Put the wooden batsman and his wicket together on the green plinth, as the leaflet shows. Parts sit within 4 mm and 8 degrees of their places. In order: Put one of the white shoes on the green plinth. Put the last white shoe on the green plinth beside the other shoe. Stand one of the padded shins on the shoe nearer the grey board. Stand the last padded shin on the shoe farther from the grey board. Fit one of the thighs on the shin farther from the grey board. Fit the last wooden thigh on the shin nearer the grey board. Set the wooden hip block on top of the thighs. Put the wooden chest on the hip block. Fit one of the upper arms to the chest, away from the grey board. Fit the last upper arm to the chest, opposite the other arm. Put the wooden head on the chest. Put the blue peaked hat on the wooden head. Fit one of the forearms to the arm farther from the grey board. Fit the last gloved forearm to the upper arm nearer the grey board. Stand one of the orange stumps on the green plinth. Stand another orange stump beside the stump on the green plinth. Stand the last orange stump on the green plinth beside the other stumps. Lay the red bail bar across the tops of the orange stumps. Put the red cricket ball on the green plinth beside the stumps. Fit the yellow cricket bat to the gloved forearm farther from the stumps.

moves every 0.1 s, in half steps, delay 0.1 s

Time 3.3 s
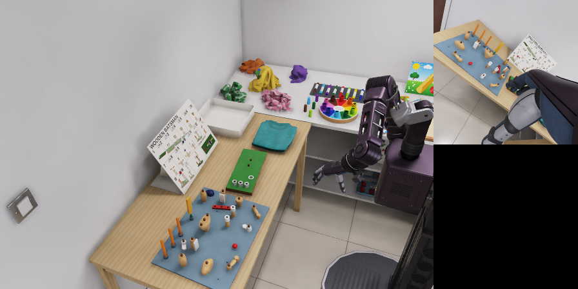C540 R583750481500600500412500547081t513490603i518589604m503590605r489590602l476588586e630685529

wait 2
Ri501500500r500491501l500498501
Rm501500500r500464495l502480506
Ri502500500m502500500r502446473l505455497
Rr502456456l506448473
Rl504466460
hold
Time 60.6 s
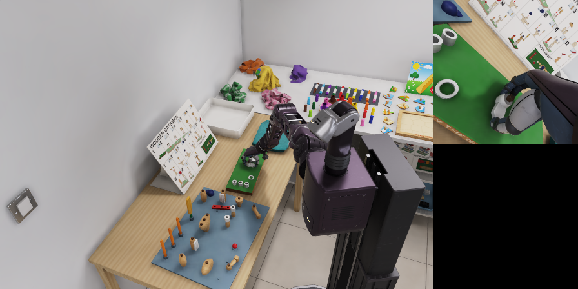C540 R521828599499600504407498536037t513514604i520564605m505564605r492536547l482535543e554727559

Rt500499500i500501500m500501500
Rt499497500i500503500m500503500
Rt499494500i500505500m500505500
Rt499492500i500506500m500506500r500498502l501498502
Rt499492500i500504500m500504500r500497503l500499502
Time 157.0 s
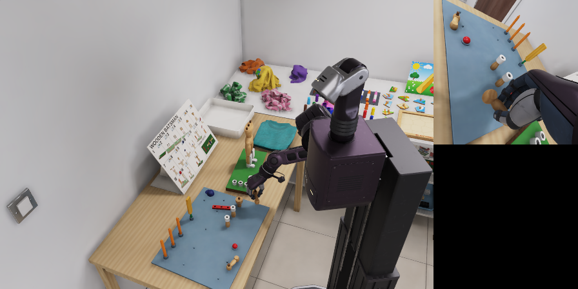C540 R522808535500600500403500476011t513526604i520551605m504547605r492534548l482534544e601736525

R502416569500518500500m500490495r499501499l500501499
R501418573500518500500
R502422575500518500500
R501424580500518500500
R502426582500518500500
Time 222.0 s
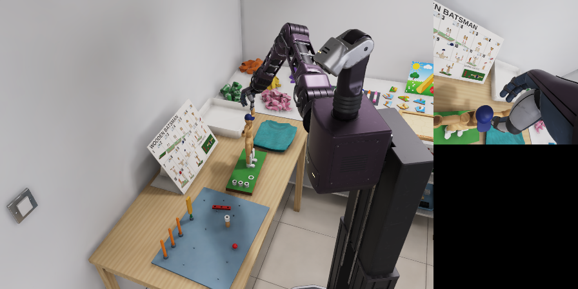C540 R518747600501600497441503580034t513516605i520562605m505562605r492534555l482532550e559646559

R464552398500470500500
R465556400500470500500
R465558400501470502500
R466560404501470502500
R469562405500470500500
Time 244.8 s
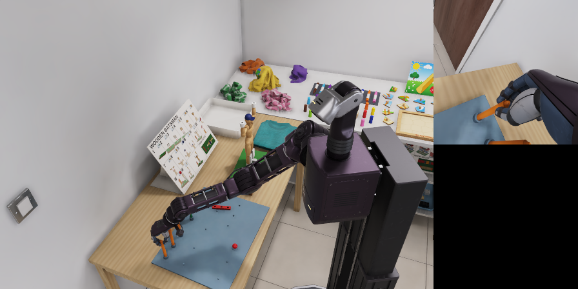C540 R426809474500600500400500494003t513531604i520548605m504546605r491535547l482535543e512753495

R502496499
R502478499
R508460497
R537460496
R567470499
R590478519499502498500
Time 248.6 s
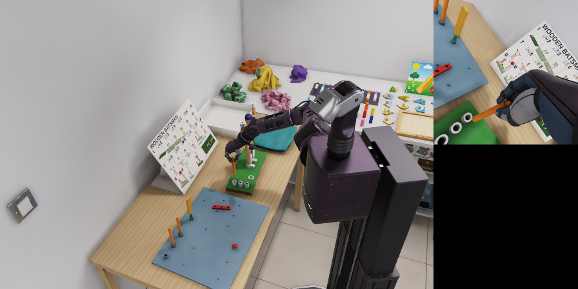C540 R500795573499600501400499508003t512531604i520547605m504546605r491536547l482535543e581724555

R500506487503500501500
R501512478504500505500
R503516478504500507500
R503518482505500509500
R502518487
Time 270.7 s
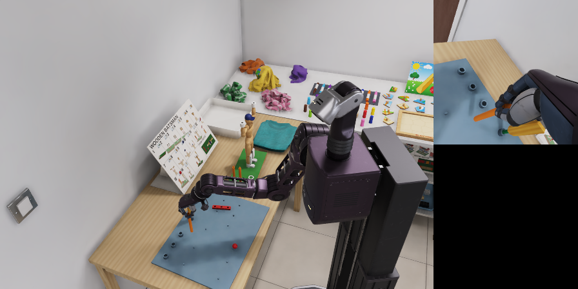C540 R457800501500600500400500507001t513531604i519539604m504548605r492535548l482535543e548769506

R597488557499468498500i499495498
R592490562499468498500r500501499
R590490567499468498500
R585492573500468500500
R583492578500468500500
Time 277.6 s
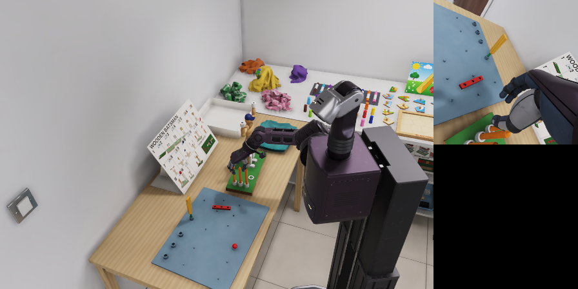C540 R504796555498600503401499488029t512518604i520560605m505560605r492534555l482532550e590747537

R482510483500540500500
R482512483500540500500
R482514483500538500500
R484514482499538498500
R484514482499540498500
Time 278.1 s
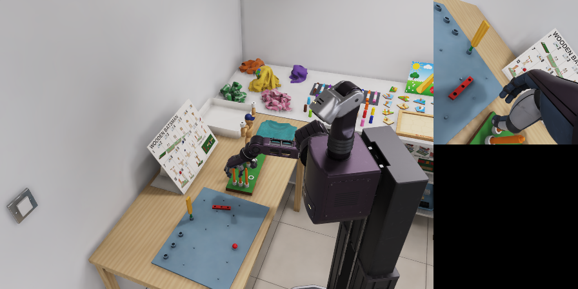C540 R500799551499600503402498519029t512518604i520560605m505560605r492534555l482532550e588755529

R484514484500540500500
R482514485500540500500
R484514484500538500500
R484516484500540500500
R484516484500540500500
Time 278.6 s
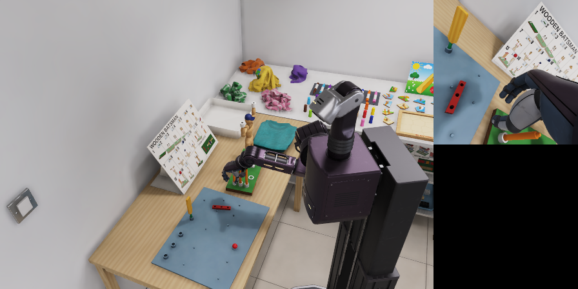C540 R496803547500600502416499555029t512518604i520560605m505560605r492534555l482532550e579767513

R484516484500540500500
R484516484500538500500
R486518484500540500500e464512468
R487518485500540500500e467508477
R488518489502538499500
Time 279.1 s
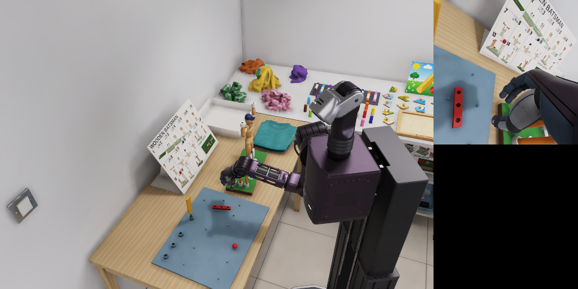C540 R492808543500600501440499580029t512518604i520560605m505560605r492534555l482532550e569772502

R485518488500540500500
R485518486500540500500
R487518485500540500500
R489518487500538500500e451500453
R489520487500538500500e450498457
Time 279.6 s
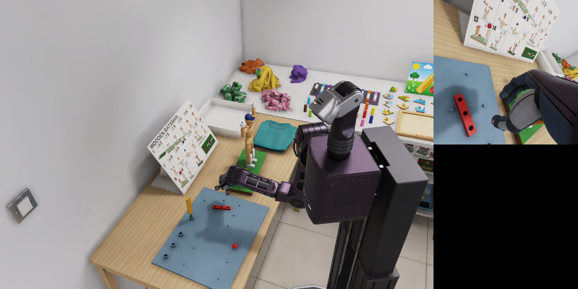C540 R489812541500600500472500596029t512518604i520560605m505560605r492534555l482532550e558774491

R487520487500538500500
R488520489500540500500e449494468
R491520490500538500500e453492471
R492520490500534500500e461492485
R492522490500526500500
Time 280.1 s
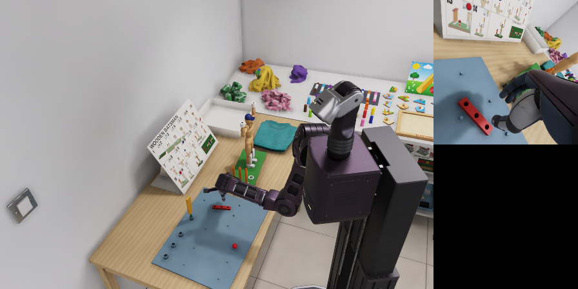C540 R486818538500600500505500600029t512518604i520560605m505560605r492534555l482532550e546772484

R492524490500518500500
R496518493500510500500
hold
R499500498
hold
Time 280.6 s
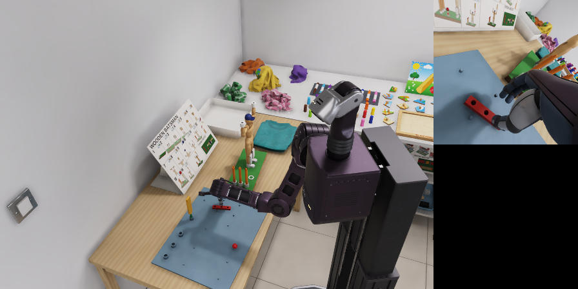C540 R485822537500600499516500599029t512518604i520560605m505560605r492534555l482532550e543771483

hold
R494518496
R487536494
R489542493
R497536497503500501500t500505500i500495500m500495500
R499526498
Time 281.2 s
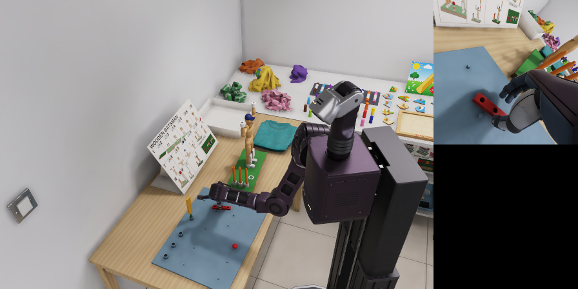C540 R483829536501600500516500599029t512518604i520560605m505560605r492534555l482532550e540771485

R502516499t500501500i500499500m500499500
Rt501506499i500498499m500497499
R501502497t500501500i500499500m500499500
Rt501506499i500496500m500496499l500501500
Rt500502500m500496500
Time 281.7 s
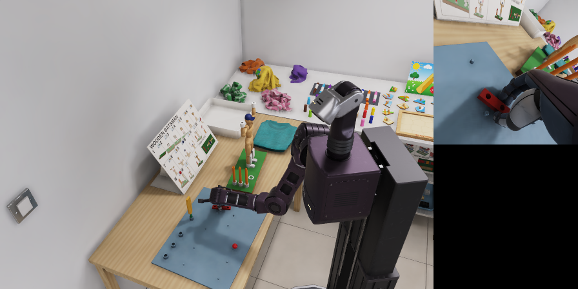C540 R483832536500600500516500599018t513524604i520555605m505555605r492534555l482532550e540770485

Ri500496500m500495500
Rt499497501i500495500
Rm500501500
Rt500501500i500499500m500499500
Rt501511497i499498499m500496498r500500499l500500499
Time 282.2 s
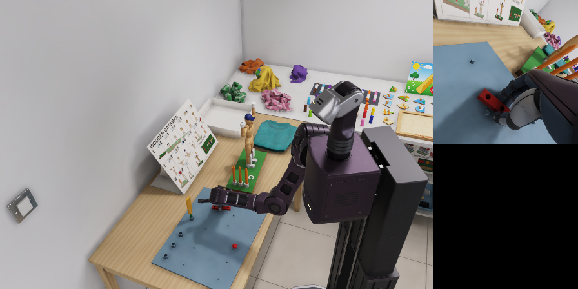C540 R483832536500600500516500599015t512523605i520550605m505552605r492534555l482533550e540770485

Rt502519494i499495498m500492497r500500497l500500498
Rt502521492i499491496m500490495l501500498
Rt502519493l501500498
Ri498490496m499489495r500500498l501500498
Rr500500498
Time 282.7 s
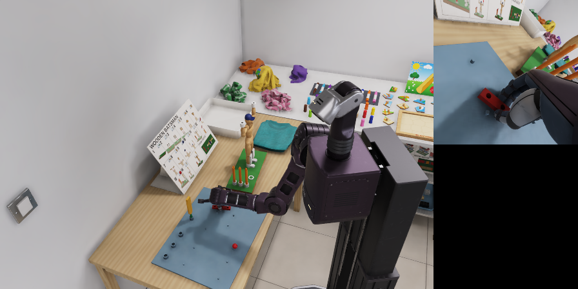C540 R483832536500600500516500599011t513527604i520550605m506551605r492534552l482533548e540770485

Rm499490496r500500498l500500498
Rr500500498l500500498
hold
Rr499500498l500500498
R502498499
hold
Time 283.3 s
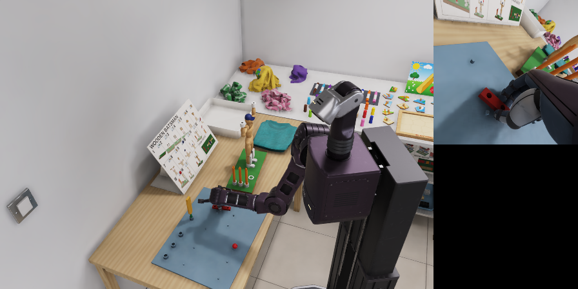C540 R483832536500600500516500599011t513527604i519551605m504550605r492534549l482533544e540770485

Rt501519493r500501499l500501499
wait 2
R502480499
R503458501
R509438508500502500500
R518426517500504500500e506500485
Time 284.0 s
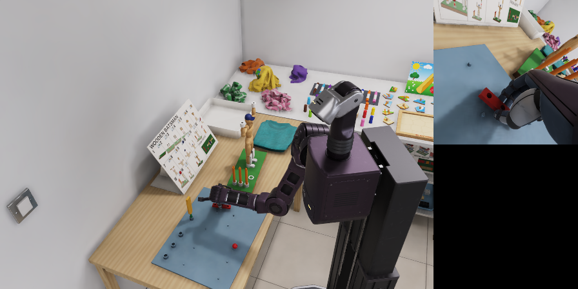C540 R483827536500600500516500599011t513527604i519550605m504550605r492535548l482534543e541771484

R530420532500508500500e490496470
R540416544500510500500e474490460
R549420551499512498500e465486465
R554424556501512497500e461484479
R558432561502512499500e462484494
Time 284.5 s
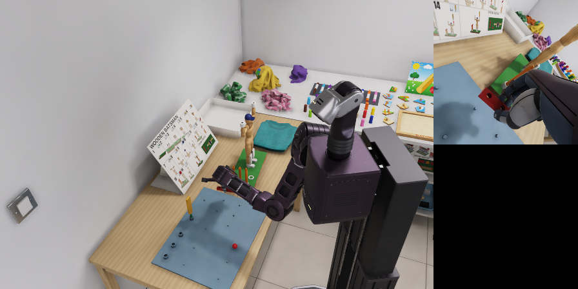C540 R492807547499600500524501597011t513527604i519550605m504550605r492535548l482534543e536769476

R559438563502510499500e462484506
R559446563502510499500e465484520
R555456560501510497500e471488528
R549472551501508497500e483492533
R538482540e493498530
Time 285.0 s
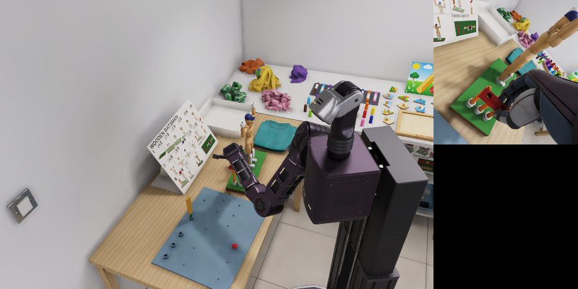C540 R506793562500600500532500595011t513527604i519550605m504550605r492535548l482534543e528765481

R523492524500502500500
R509496508
hold
R499498496502500499500
Rt500519493i499491497r500501499l500501500
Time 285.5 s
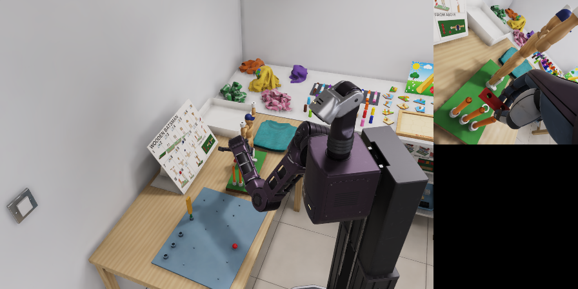C540 R510792567500600500533500594011t513527604i519550605m504550605r492535548l482534543e528765483

hold
R496502499
R486510502502496499500e509504510
R480516502501492497500e515506514
R482522502501490497500
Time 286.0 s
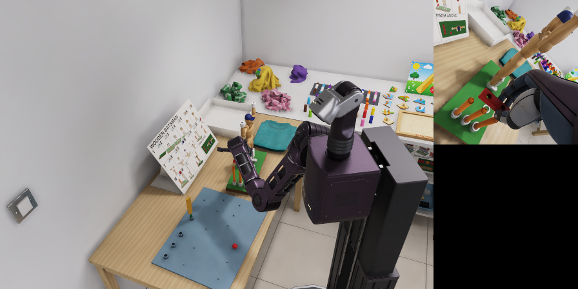C540 R508793567501600501532499595011t512527604i520550605m504550605r492535547l482535543e530766485

R487522500501492497500
R495518497
R499512498
R501510497
R502508499
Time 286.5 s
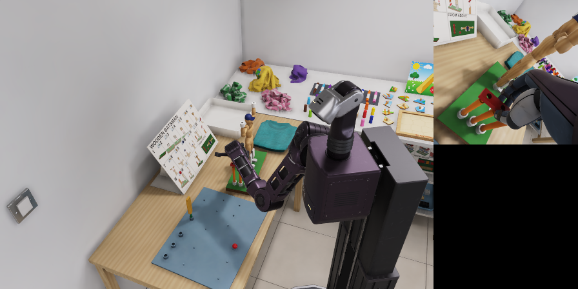C540 R506798567502600502528498596011t512527604i520550605m504550605r492535547l482535543e531767485

R501508497
R499506498
R499504498
hold
hold
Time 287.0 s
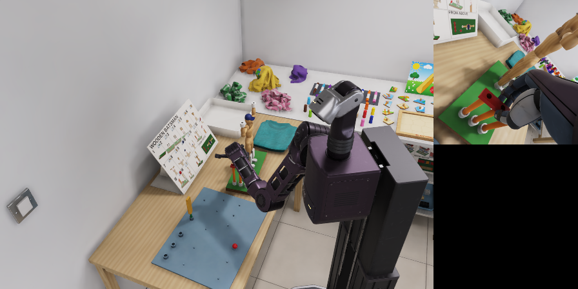C540 R506800568502600502528498596011t512527604i520550605m504550605r492535547l482535543e532767485

hold
R501502497
R501506497t501515495i499493498m500492497r500501500
Rt500505499i500498500m500497499r500501500
Rt500499500i500501500m500501500r500499500
Rt500497500i500503500m500503500r500499500
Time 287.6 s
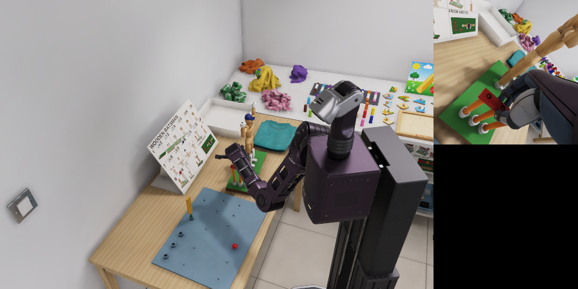C540 R506801567502600502528498596013t512526604i520551605m505551606r492536547l482535543e532767485

Rt500495500i500505500m500505500
hold
Rt500498500i500503500m500504500r500500501l500500501
Ri500502500r500499505l500498504
R499496498r500499504l500499503
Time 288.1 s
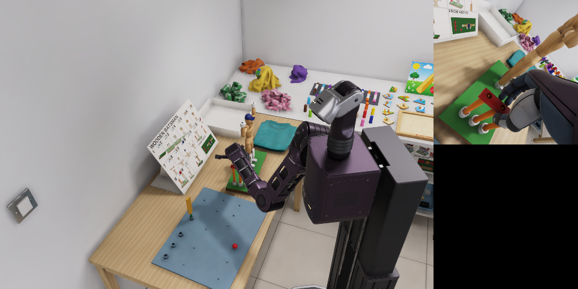C540 R506801567502600502528498596022t512521604i520556605m505557605r492535549l482535544e532767485

R501478497m501501500l501498504
R497458497r500500502l500500502
R477450489500496500500l500500502
R455458477500490500500t500494500i500506500m500506500r500500502
R446474459500478500500r500500502l500500501
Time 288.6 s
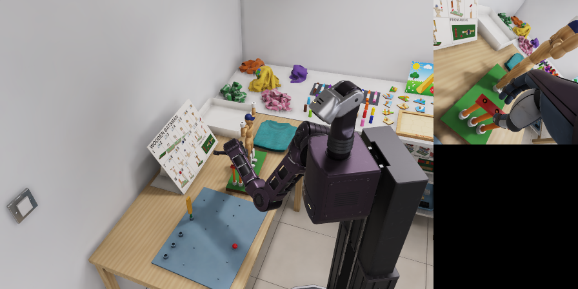C540 R502792566502600502525498597025t512521604i520558605m506559606r492534553l482534548e528765484

R452490444500468500500e513508470
R463504434500462500500r500500502l501499502e537518467
R472512429498460501500e551522470
R476518426498458501500e561524474
R480520427499458503500e568524484
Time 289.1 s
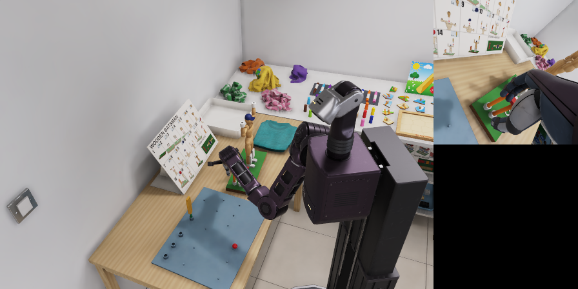C540 R492793550501600502493498600035t512516604i520563605m505563606r492534555l482533550e537769476

R482524426499458503500e575524492
R486524427498460501500e577520502
R488526426498458501500e578518512
R491528427498458501500e579514522
R493530429498458501500e576510532
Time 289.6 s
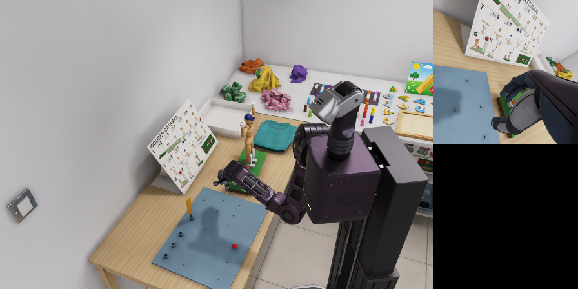C540 R489799531500600502458498591035t512516604i520563605m505563606r492534555l482533550e556774477

R495530426498458501500e572506539
R495530428499460503500e568502547
R497530427498460501500e557500538
R501532428498458501500
R503532427498458501500
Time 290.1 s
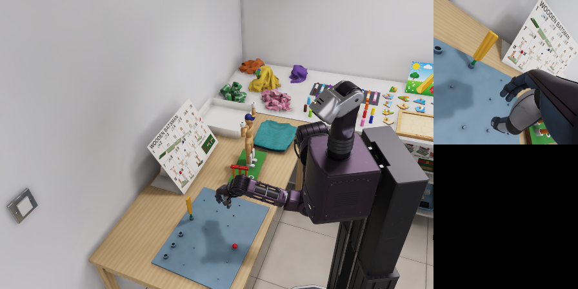C540 R488807513500600501429499570035t512516604i520563605m505563606r492534555l482533550e571774485

R504530429498460501500e540494531
R506532429500458500500e536492558
R511532431500458500500e530488572
R516532434498460501500e523486568
R519530437497462499500e519488551
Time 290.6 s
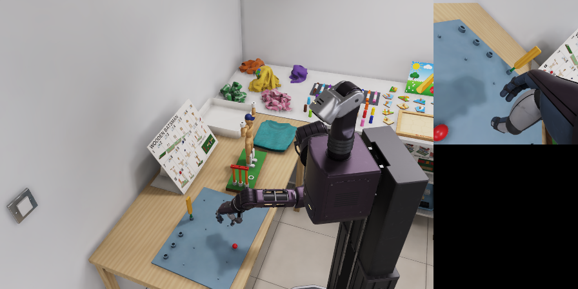C540 R490814497500600501410499543035t512516604i520563605m505563606r492534555l482533550e578773494

R523528442497466499500e518490528
R525524449498472501500
R527520460500480500500
R517512475500490500500
hold
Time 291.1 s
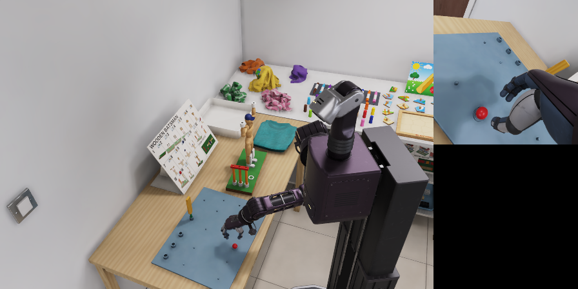C540 R496821484500600500402500520035t512516604i520563605m505563606r492534555l482533550e583770500

hold
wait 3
R497502499
hold
hold
hold
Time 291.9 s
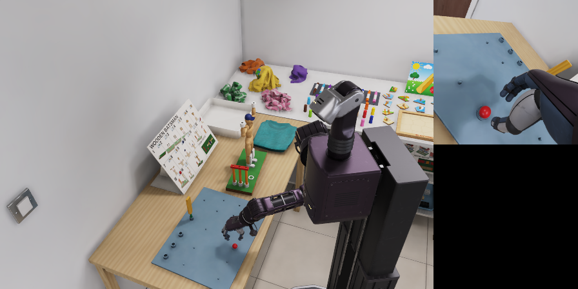C540 R496821484500600500402500520035t512516604i520563605m505563606r492534555l482533550e583770500

R501518491e496500506
R503538484e490502509
R502544487e489502506
R500538494t500505500i500495500m500495500
R499526498t501504500i500498500m500497499l500500499
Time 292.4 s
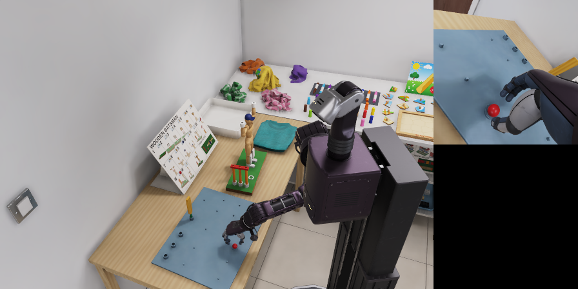C540 R496828482500600500402500520035t512516604i520563605m505563606r492534555l482533550e581771501

R501518497t500504500i500496500m500496500l500500499
R499508498t500503500m500498500
Rt500501500l500500501
Rt500503499i500498499m500498499l500501500
R499500498t500503500i500495500m500495500l500500501
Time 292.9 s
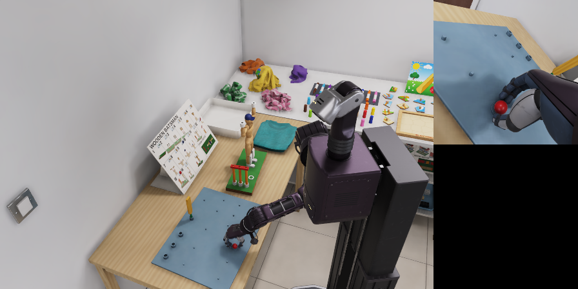C540 R496831482500600500402500520025t513521604i520558605m505558605r492534555l482533550e581771500

hold
Rt500502501m500496501
Rt500503501i500495500m500495500
Rt500499500i500494500m500494500
Rt500503499i500498499m500498499l500500499
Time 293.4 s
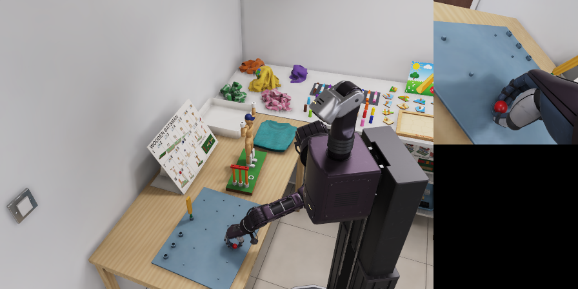C540 R496831482500600500402500520018t513523605i520554606m505553606r492534555l482533550e581771500

Rt501508498i499499499r500500498l500500498
Rm500499498
Rt501509498i499497499m500496498r500500497l501500498
Rt500507499i500495499l501500498
Rr500500498
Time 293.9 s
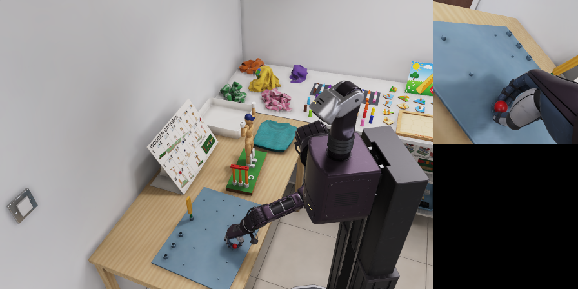C540 R496831482500600500402500520017t513524604i520553605m505553605r492534553l482533548e581771500

Rm500496499r500500498l500500498
R504490499
R509476497
R523460505
R539450517t501508498i499497499r499501499l500501499
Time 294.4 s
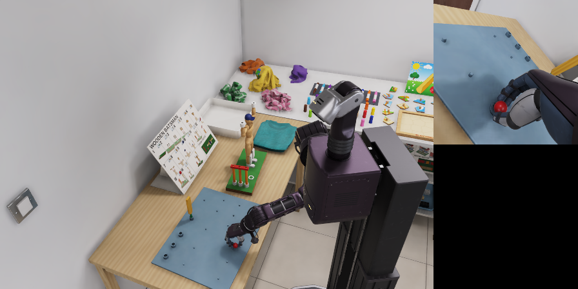C540 R498828482500600500402500520016t512523605i520552605m506552605r492534551l482533546e584770501

R552442536
R556440553500498500500
R552438569500496500500
R547442577
R542444583501496497500
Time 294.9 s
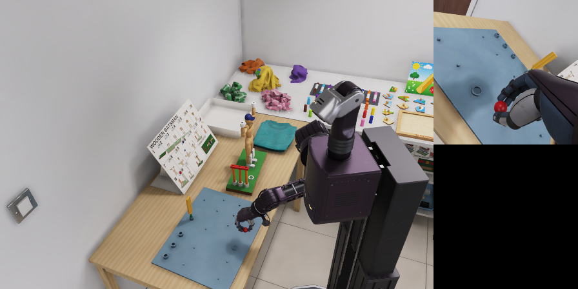C540 R510813495499600500402499519016t513524605i520553605m506552605r491535550l482534545e597759517

R537448587
R534452590500498500500e529410587
R532456591500498500500e526402580
R529458594500496500500
R528460596502496499500e523404551
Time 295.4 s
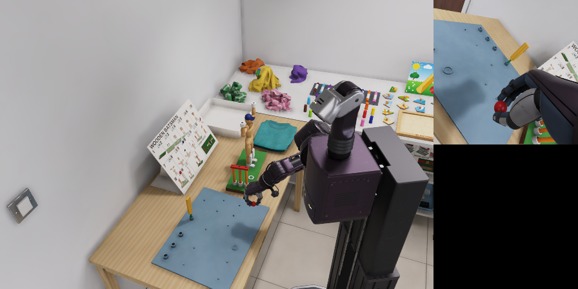C540 R520800518500600499401500516016t513524605i520553605m506552605r491535550l482534545e605736537

R524466597502496499500e526424527
R523468600e532454500
R519474603500498500500e531482486
R518480606e520498485
R514490605502498499500e505502496
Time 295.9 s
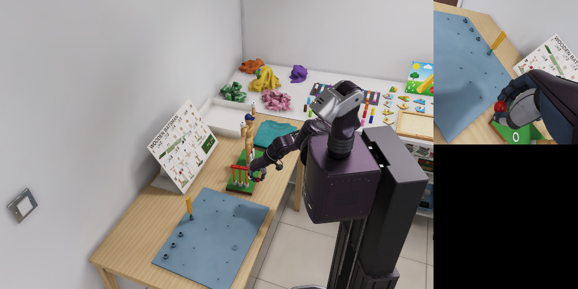C540 R526792544500600499401500513016t513524605i520553605m506552606r491535550l482534545e611725539

R510498606502496499500e491508503
R504512606e476528504
R498526602e462554500
R490546592503496501500e446572497
R481566576e431568502
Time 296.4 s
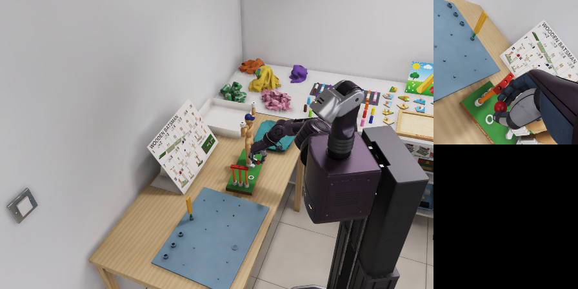C540 R527794568500600499401500511016t513524605i520553605m506552606r491535550l482534545e607730540

R474580555502496499500e422556507
R470584535
R472578518501498497500
R477566506502498499500
R483544499502498499500
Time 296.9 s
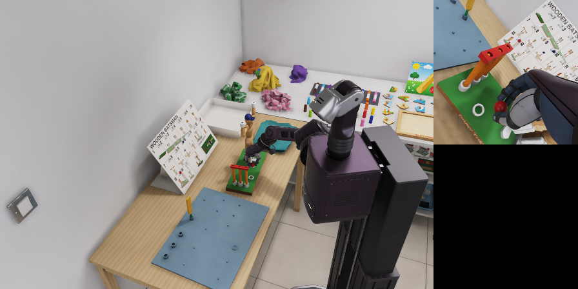C540 R521814582500600499400500509016t513524605i520553605m506552605r491535550l482534545e587746539

hold
hold
hold
R499500498
hold
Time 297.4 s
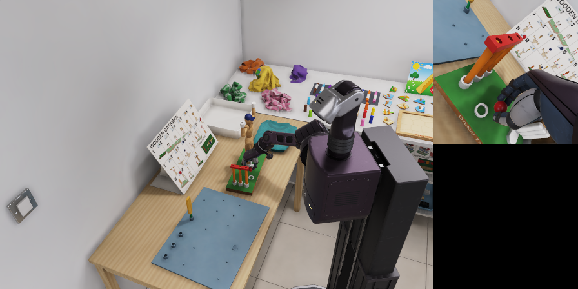C540 R520818582500600500400500508016t513524605i520553605m506552605r491535550l482534545e585747539

hold
R500508487
R501516478
R501524478
R501526483
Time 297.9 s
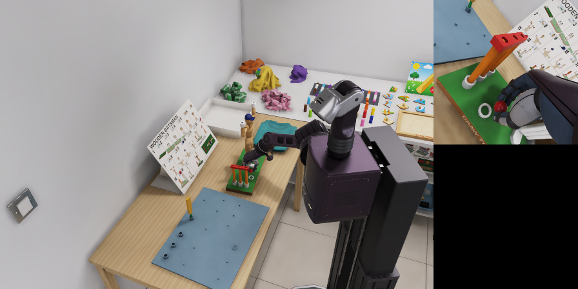C540 R520821580500600500400500508016t513524605i520553605m506552606r491535550l482534545e585749537

R499524492
R499516496
R499510498
R499508498
R499508498
